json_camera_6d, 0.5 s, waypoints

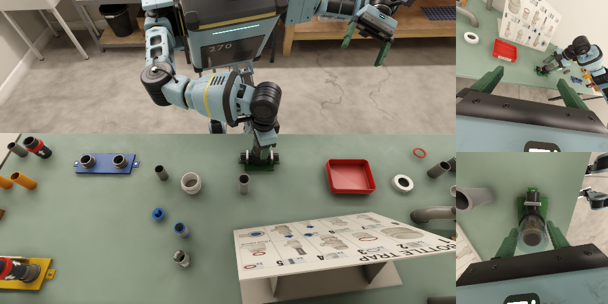R 104 -16 767, 5 53 85, -22 -82 52, 59. L 402 -296 716, -40 92 -3, -90 -40 -16, 110. Base. Camera 738, -5 -53 -85
{"right": {"position": [0.104, -0.016, 0.767], "rotation": [-0.974, 0.214, -0.074, -0.220, -0.822, 0.525], "gripper": 0.059}, "left": {"position": [0.402, -0.296, 0.716], "rotation": [0.159, 0.033, -0.987, -0.904, -0.397, -0.159], "gripper": 0.110}, "base": [0.000, 0.000, 0.000]}

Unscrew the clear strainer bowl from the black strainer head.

{"right": {"position": [0.104, -0.015, 0.767], "rotation": [-0.613, -0.654, 0.444, 0.788, -0.545, 0.286], "gripper": 0.059}, "left": {"position": [0.402, -0.296, 0.716], "rotation": [0.159, 0.033, -0.987, -0.904, -0.397, -0.159], "gripper": 0.110}, "base": [0.000, 0.000, 0.000]}
